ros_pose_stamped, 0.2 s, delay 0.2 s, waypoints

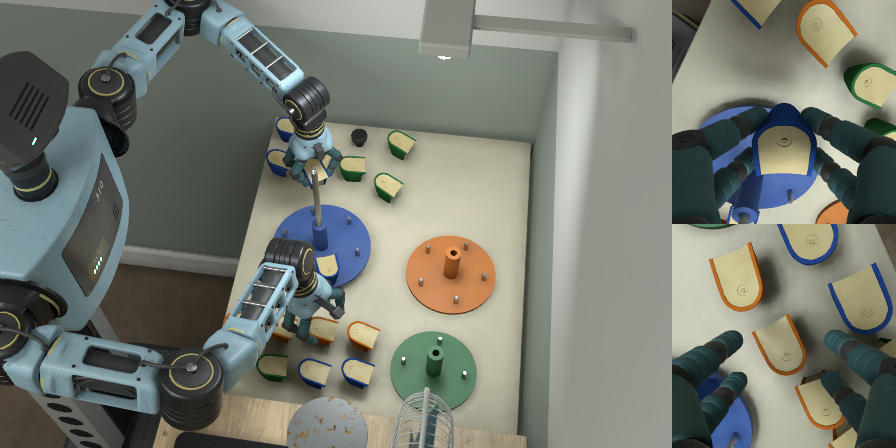R 467 33 93, 18 -1 -98, -51 -85 -9, 60, tips 19 -38 131, 19 38 131, -19 39 131, -19 -39 131. L 398 359 121, 0 1 -100, 80 60 0, 22, tips 19 19 128, 19 -19 129, -19 -26 130, -19 26 130. Base. Camera 671 -664 1537, -12 53 -84, 99 16 -4
right_pose: {position: {x: 0.4667, y: 0.0328, z: 0.0933}, orientation: {x: -0.959, y: 0.269, z: -0.086, w: 0.021}}
right_gripper: {position: 0.0598}
right_thumb: {thumb_x: 0.0188, thumb_y: -0.0381, thumb_z: 0.1308}
right_index: {index_x: 0.0186, index_y: 0.0379, index_z: 0.1309}
right_middle: {middle_x: -0.0186, middle_y: 0.0386, middle_z: 0.1310}
right_ring: {ring_x: -0.0186, ring_y: -0.0385, ring_z: 0.1306}
left_pose: {position: {x: 0.3976, y: 0.3588, z: 0.1210}, orientation: {x: -0.450, y: -0.893, z: -0.002, w: 0.003}}
left_gripper: {position: 0.0220}
left_thumb: {thumb_x: 0.0190, thumb_y: 0.0192, thumb_z: 0.1282}
left_index: {index_x: 0.0186, index_y: -0.0190, index_z: 0.1290}
left_middle: {middle_x: -0.0186, middle_y: -0.0261, middle_z: 0.1305}
left_ring: {ring_x: -0.0186, ring_y: 0.0263, ring_z: 0.1305}
base: {forward: 0.0000, left: 0.0000, turn_left: 0.000}

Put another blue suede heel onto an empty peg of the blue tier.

right_pose: {position: {x: 0.4700, y: -0.0513, z: 0.0788}, orientation: {x: -0.977, y: 0.060, z: -0.206, w: -0.013}}
right_gripper: {position: 0.0607}
right_thumb: {thumb_x: 0.0188, thumb_y: -0.0385, thumb_z: 0.1305}
right_index: {index_x: 0.0186, index_y: 0.0386, index_z: 0.1306}
right_middle: {middle_x: -0.0186, middle_y: 0.0382, middle_z: 0.1310}
right_ring: {ring_x: -0.0186, ring_y: -0.0384, ring_z: 0.1306}
left_pose: {position: {x: 0.3988, y: 0.3140, z: 0.1226}, orientation: {x: -0.559, y: -0.829, z: 0.002, w: 0.000}}
left_gripper: {position: 0.0072}
left_thumb: {thumb_x: 0.0190, thumb_y: 0.0052, thumb_z: 0.1237}
left_index: {index_x: 0.0186, index_y: 0.0065, index_z: 0.1170}
left_middle: {middle_x: -0.0186, middle_y: 0.0099, middle_z: 0.1140}
left_ring: {ring_x: -0.0186, ring_y: -0.0102, ring_z: 0.1130}
base: {forward: -0.0002, left: 0.0002, turn_left: 0.000}
